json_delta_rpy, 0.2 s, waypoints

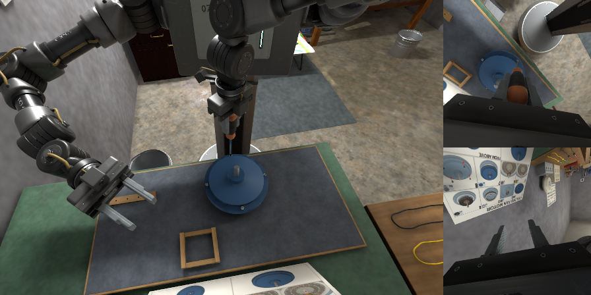R 601 -166 275, 47 88 -6, -88 47 0, 46. L 331 -3 211, 0 0 -100, -72 69 0, 29. Base. Camera 736 9 672, -58 -6 -81, -5 100 -4

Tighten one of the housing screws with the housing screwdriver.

{"right": {"position": {"x": 0.5, "y": -0.2, "z": -0.1}}, "left": {"position": {"x": 0.5, "y": 0.0, "z": -0.1}, "rotation": {"roll": 0.0, "pitch": 0.0, "yaw": 10.3}, "grip": 0.00}}
